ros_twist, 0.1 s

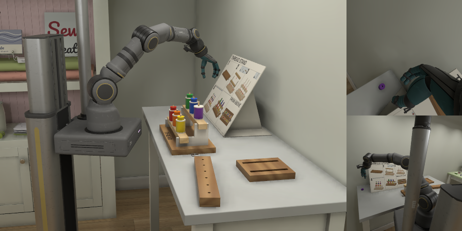R 458 437 158, -1 0 -100, 88 47 -1, 39, tips 13 13 104, 20 65 105, 6 65 105. Base. Camera 508 -1453 465, -11 96 -26, 99 12 0

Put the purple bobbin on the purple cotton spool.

twist: {linear: {x: 0.058, y: 0.046, z: -0.245}, angular: {x: -0.01, y: 0.01, z: 0.04}}
gripper: {position: 0.039}
thumb: {thumb_x: 0.000, thumb_y: 0.000, thumb_z: 0.000}
index: {index_x: 0.000, index_y: 0.000, index_z: 0.000}
middle: {middle_x: 0.000, middle_y: 0.000, middle_z: 0.000}
cmd_vel: {linear: {x: 0.000, y: 0.000}, angular: {z: 0.00}}
